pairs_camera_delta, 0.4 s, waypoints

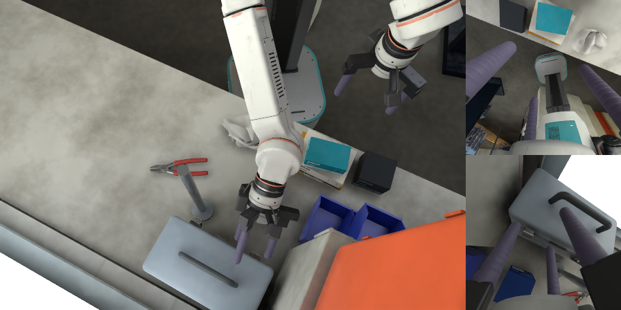R 34 210 782, -24 89 39, -53 22 -82, 77. L 296 -146 769, 1 32 95, -99 12 -3, 116. Camera 1028, -1 -32 -95

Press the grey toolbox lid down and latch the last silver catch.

R: position x=-10 y=-6 z=+4 rotation rx=+1.2 ry=-3.5 rz=+3.3 | L: position x=-1 y=+1 z=+0
